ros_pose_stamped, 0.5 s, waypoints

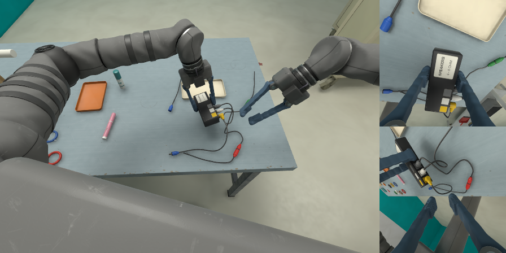R 447 -81 155, -33 58 -75, -10 -81 -58, 28. L 515 74 87, -5 -28 -96, 51 -83 21, 55. Camera 86 17 612, 51 13 -85, 25 -97 0
right_pose: {position: {x: 0.4473, y: -0.0814, z: 0.1552}, orientation: {x: -0.935, y: -0.002, z: 0.174, w: 0.309}}
right_gripper: {position: 0.0280}
left_pose: {position: {x: 0.5151, y: 0.0745, z: 0.0869}, orientation: {x: 0.955, y: 0.259, z: -0.062, w: 0.129}}
left_gripper: {position: 0.0546}

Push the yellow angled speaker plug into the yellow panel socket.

right_pose: {position: {x: 0.3991, y: -0.0991, z: 0.1388}, orientation: {x: -0.981, y: 0.183, z: 0.038, w: 0.047}}
left_pose: {position: {x: 0.5028, y: 0.0619, z: 0.0551}, orientation: {x: 0.960, y: 0.278, z: -0.005, w: 0.004}}
left_gripper: {position: 0.0447}
